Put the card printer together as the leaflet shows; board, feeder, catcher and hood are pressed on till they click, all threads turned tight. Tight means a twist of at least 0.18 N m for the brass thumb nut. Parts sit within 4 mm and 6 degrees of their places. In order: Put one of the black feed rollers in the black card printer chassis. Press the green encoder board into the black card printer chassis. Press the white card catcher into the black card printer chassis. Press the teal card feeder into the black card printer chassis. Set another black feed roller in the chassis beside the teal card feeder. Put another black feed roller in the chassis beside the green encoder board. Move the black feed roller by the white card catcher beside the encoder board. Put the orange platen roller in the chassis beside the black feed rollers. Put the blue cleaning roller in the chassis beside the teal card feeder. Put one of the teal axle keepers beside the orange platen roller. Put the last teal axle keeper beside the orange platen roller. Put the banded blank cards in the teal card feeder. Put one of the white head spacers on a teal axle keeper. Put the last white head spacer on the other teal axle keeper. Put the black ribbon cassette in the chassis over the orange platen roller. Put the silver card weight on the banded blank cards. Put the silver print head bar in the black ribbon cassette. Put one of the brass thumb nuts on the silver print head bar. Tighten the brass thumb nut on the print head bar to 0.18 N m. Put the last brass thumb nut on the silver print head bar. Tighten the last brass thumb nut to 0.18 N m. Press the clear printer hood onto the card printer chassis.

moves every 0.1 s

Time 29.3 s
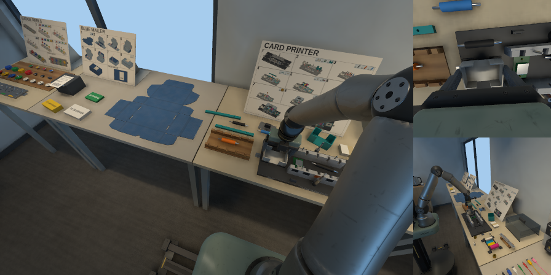C551 R575658359502600508595500468095e567534291 E520551

R500503501493500502500
R500506501494500502500
R500507501496500501500
R500507501e506506505
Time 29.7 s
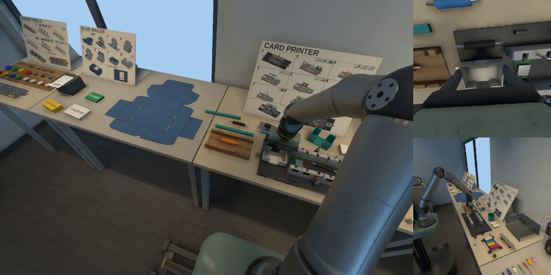C551 R575659360500600500595500468095e569537296 E520551

R500508500e506504503
Re503503504
hold
R500505500
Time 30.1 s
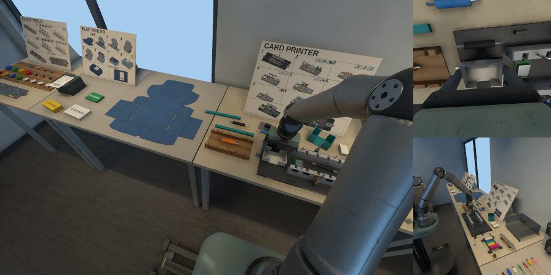C551 R575659360500600500595500468095e570537296 E520551

R500502500
R500500500
R500499500
R500498500
hold
hold
R500500500
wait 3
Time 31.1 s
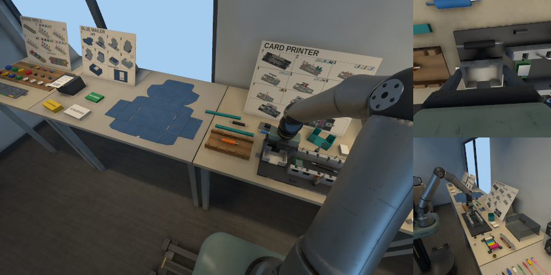C551 R575659359500600500595500468095e570537295 E520551

R500500500500500500510
R500500500500500500509
hold
hold
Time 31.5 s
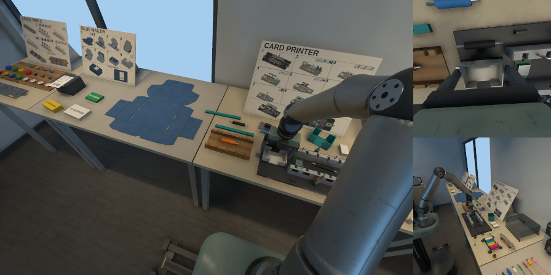C551 R575659359500600500595500468104e570537295 E520551

R500497500
R500488500
R503475501
R509461503
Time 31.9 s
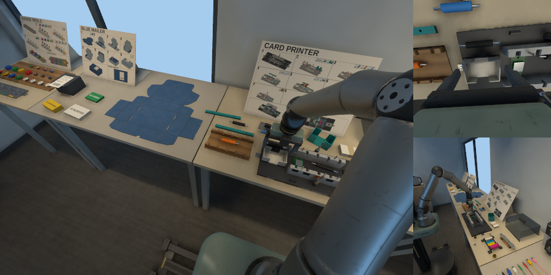C551 R576651360500600500595500468104e569535292 E520551

R521456507500502500506
R538464514500508500500
R551478520499512501500
R558491522500512501500
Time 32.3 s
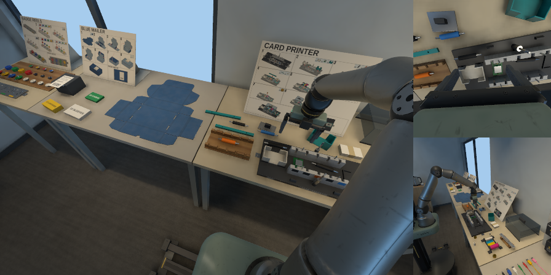C551 R591638366500600500591500458110e572534289 E520551

R561498522500511500500
R561500523500511499500
R561501524500512499500
R559504522501512499500
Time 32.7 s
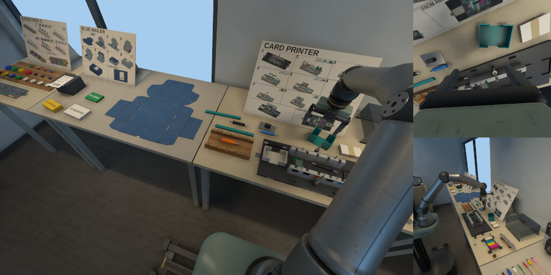C551 R618637376500600499582500443110e584546299 E520551

R553511520501511499500
R539523515501507500500
R524531509500503500500
R511528504500501499500
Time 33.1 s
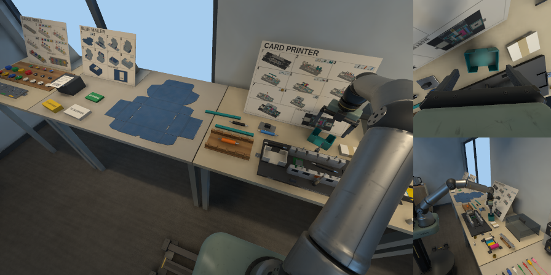C551 R636648383499600499575500434110e593561308 E520551

R503519502
R500508500
R500502500
hold
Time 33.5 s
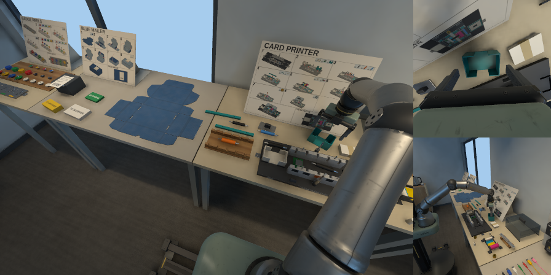C551 R636651383500600500575500434110e594563309 E520551

hold
R500504500
R500510500
R499516500
R499519500
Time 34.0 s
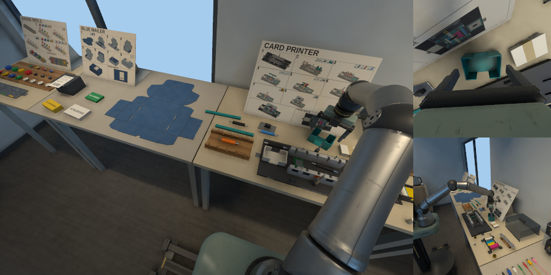C551 R636655383500600500575500434110e595564309 E520551

R500520500
R500519500
R500515500
R500511500
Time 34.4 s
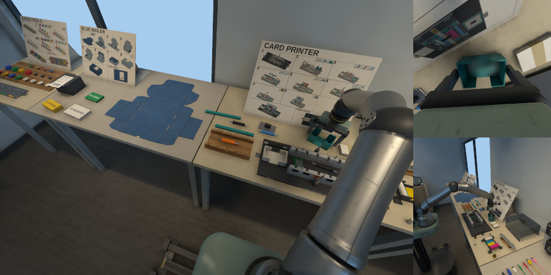C551 R636663383500600500575500434110e596568311 E520551

R500506500
R500502500500501500460
R500500500500501500460
R500500500500500500460
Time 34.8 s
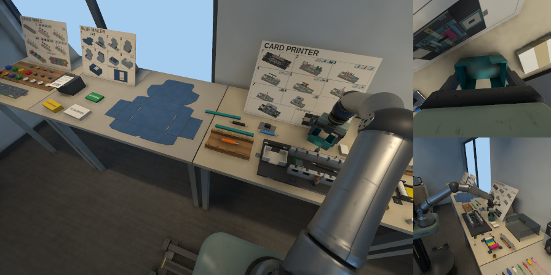C551 R636665383500600500574500433095e596569312 E520551

R500499500500500500490
R500498500500500500490
R500492500500500500490e503497495
R500483499e501492493
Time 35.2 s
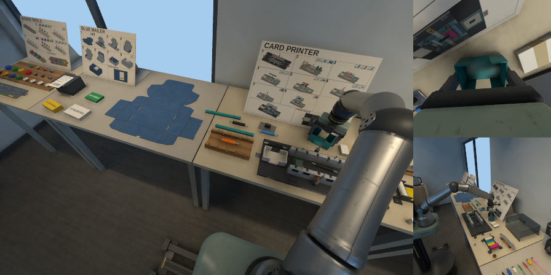C551 R636664383500600500575500433095e596568311 E520551

R502470495
R503461490500499500500
R507461477500495500500
R510468464500491501500
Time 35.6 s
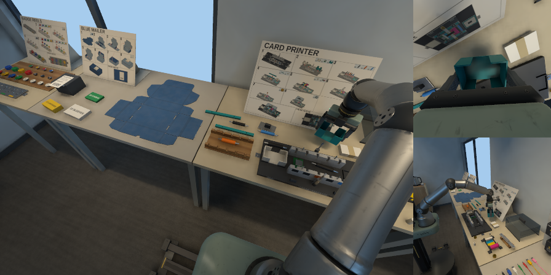C551 R638648378501600500577500436095e595558304 E520551

R514479451500489501500
R516489444500488500500
R516495441500487500500
R516497441499487500500
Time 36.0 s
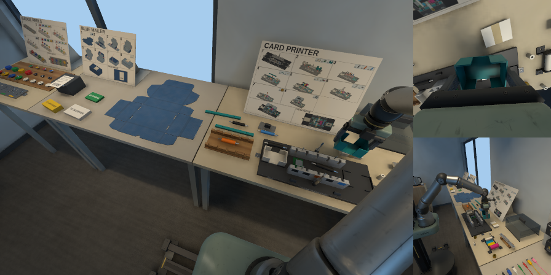C551 R645642354500600501587500451095e596545287 E520551

R516503443499487500500
R515511448500487500500
R511522462500492500500
R506531477499497500500
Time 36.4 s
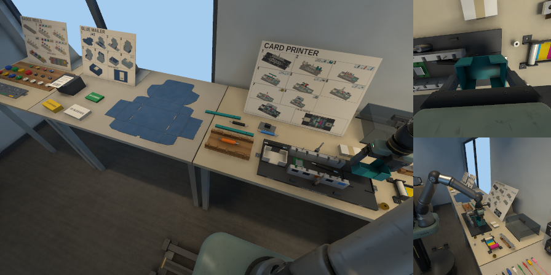C551 R651647333500600501594500467095e598541276 E520551

R503529490
R501520497
R500510500
hold
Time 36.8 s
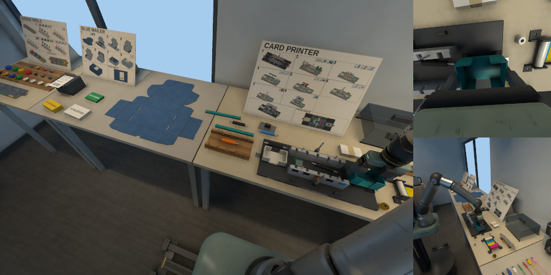C551 R652656330500600500595500468095e602544277 E520551

hold
hold
R501503500503500497500
R501506500506501494500
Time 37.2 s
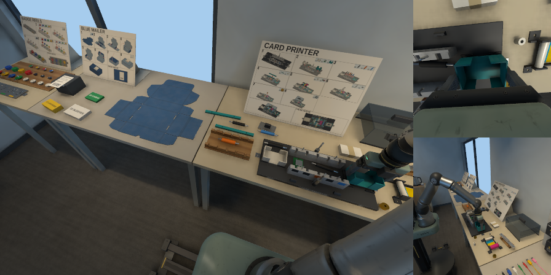C551 R652657330502600502595499468095e601543277 E520551

R500506500505501495500
R500504500503500497500
R499502500
R498501500
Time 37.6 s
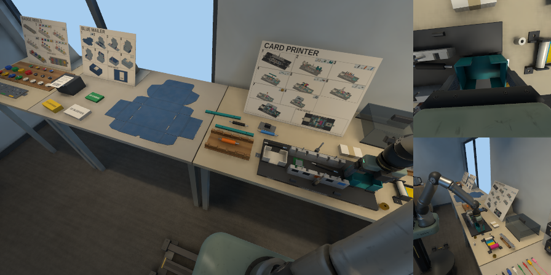C551 R652659330507599507594496467095e600542276 E520551

R499501501501500502500
R500502500502500504500
R500502499
R500501498500500502500
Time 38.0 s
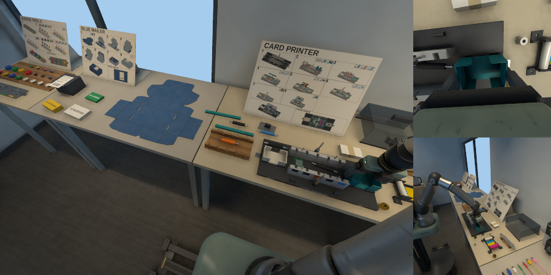C551 R652660330503600509594500467095e602543274 E520551

R500501499496500502500
R500503500493500502500
R500505500494500502500
R501506500497500501500
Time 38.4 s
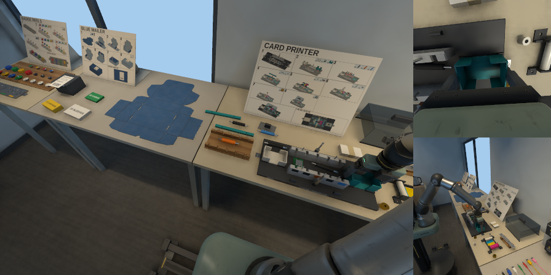C551 R652661330500600501594500467095e603545278 E520551

R500507500498500501500
R500508500
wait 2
R500505500
R500502500
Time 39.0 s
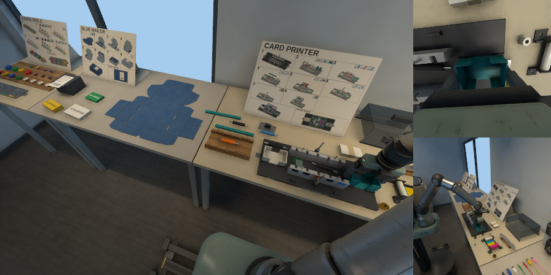C551 R652661330500600500594500467095e603546279 E520551

R500500500
R500498500
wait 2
E491500
E467500
